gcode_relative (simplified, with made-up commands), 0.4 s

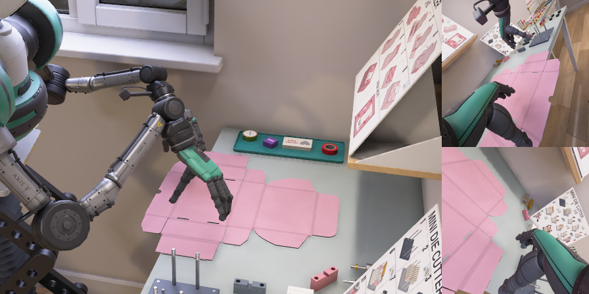R 462 -98 918, -18 -22 -96, 96 -25 -12, 96, tips 15 -12 123, 21 106 124, 4 106 126, -13 107 122, -28 104 102. L 396 197 880, 10 -11 -99, -61 78 -15, 96, tips 15 12 123, 21 -106 124, 4 -106 125, -13 -107 122, -28 -104 102. Base. Camera 507 -1256 1704, 0 88 -48, 100 1 2

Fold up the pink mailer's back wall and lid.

T1 G91 G1 X0.8 Y-0.1 Z-0.4
T2 G91 G1 X0.9 Y0.0 Z0.3
M100 (base) 3.8 -0.6 0.0
